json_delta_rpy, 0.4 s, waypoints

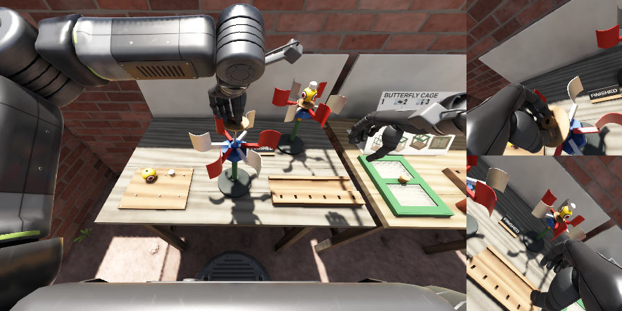R 343 -337 321, -1 0 -100, 99 16 -1, 46, tips 15 16 124, 20 77 125, 4 77 125, -13 78 122, -28 80 109. L 428 -7 354, 3 -8 -100, -94 -33 0, 17, tips 15 -28 124, 22 -62 126, 4 -58 125, -12 -54 122, -28 -55 109. Base. Head 0 50. Camera 69 -2 618, 64 0 -77, 0 -100 0

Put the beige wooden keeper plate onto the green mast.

{"right": {"position": {"x": 0.0, "y": -0.7, "z": -0.3}, "rotation": {"roll": 0.1, "pitch": 0.0, "yaw": 0.0}, "grip": 0.47, "thumb": {"thumb_x": 0.1, "thumb_y": -0.7, "thumb_z": 0.0}, "index": {"index_x": 0.0, "index_y": 0.1, "index_z": 0.0}, "middle": {"middle_x": 0.0, "middle_y": -0.5, "middle_z": 0.0}, "ring": {"ring_x": 0.0, "ring_y": -0.2, "ring_z": 0.0}, "little": {"little_x": -0.9, "little_y": -0.7, "little_z": 0.1}}, "left": {"position": {"x": 1.2, "y": 4.3, "z": -2.7}, "rotation": {"roll": -0.7, "pitch": -2.3, "yaw": 0.0}, "grip": 0.02, "thumb": {"thumb_x": 1.8, "thumb_y": -18.6, "thumb_z": -5.8}, "index": {"index_x": -1.4, "index_y": 14.9, "index_z": -5.0}, "middle": {"middle_x": 0.0, "middle_y": 5.2, "middle_z": -2.7}, "ring": {"ring_x": 0.0, "ring_y": 0.1, "ring_z": 0.0}, "little": {"little_x": 0.1, "little_y": 0.0, "little_z": 0.0}}}
